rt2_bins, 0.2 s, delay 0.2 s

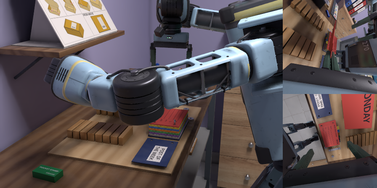R 336 -8 1090, 0 0 -100, 100 0 0, 110. L 475 169 1030, -41 -76 -50, -78 0 63, 1. Base. Camera 73 1080 1357, 31 -90 -31, -95 -32 0

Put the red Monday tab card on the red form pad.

0 128 128 128 128 128 128 0 112 115 131 127 155 126 255 128 128 128
